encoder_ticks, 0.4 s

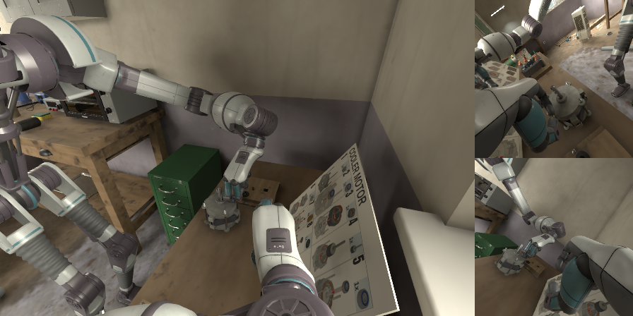R joints 76 30 -42 71 119 -80 -76, 771 -64 169, -9 56 -82, -14 81 57, 19, tips 24 31 133, 25 86 135, 8 54 93. L joints 75 46 -56 99 95 -78 -60, 645 145 76, 0 1 -100, 22 98 1, 0, tips 25 -45 133, 27 -73 135, 9 -55 81. Torso joints 458. Base. Camera 810 -360 535, -27 82 -51, 96 28 -4
2917,2388,1566,2861,3405,1138,1181,19,24,31,133,25,86,135,8,54,93,2896,2567,1415,3179,3128,1164,1361,0,25,-45,133,27,-73,135,9,-55,81,458,0,0,2048

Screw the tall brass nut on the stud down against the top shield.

2918,2388,1566,2861,3404,1138,1182,19,24,30,133,25,86,135,8,55,93,2826,2647,1438,3329,2871,1361,1884,3,25,-42,133,27,-76,135,9,-55,81,458,0,0,2048
